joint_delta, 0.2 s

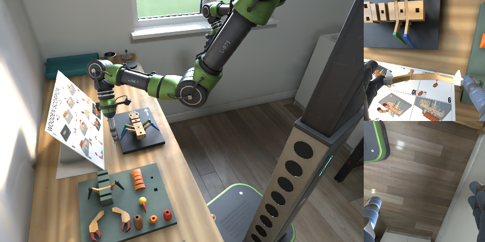R joints 4 50 25 -3 -116 -4, 646 -265 208, 0 0 -100, 100 0 0, 126, tips 0 -75 146, 12 74 147, -12 74 147. L joints 32 18 77 -26 -112 -62, 470 495 176, 15 -8 -99, -91 38 -17, 118, tips 0 65 145, 12 -75 146, -12 -65 146. Torso joints 822. Base. Camera -266 764 851, 57 -49 -66, -63 -77 3

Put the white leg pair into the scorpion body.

R500499503500499500500 L486510499685497800485t500496501m500507501
